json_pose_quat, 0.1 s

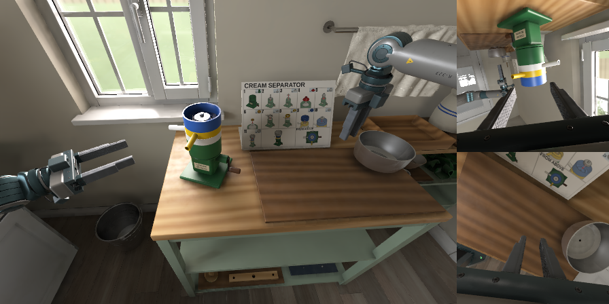R 599 -478 202, 1 -6 -100, 29 -95 6, 30. L 570 234 221, 46 -89 0, 89 46 0, 76. Base. Camera 138 -10 579, 74 -9 -67, -12 -99 0
{"right": {"position": [0.599, -0.478, 0.202], "rotation": [0.029, 0.988, 0.148, 0.003], "gripper": 0.030}, "left": {"position": [0.570, 0.234, 0.221], "rotation": [0.602, 0.368, 0.605, -0.369], "gripper": 0.076}, "base": [0.000, 0.000, 0.000]}

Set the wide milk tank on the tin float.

{"right": {"position": [0.588, -0.549, 0.176], "rotation": [0.036, 0.974, 0.226, 0.007]}, "left": {"rotation": [0.602, 0.368, 0.605, -0.370]}}
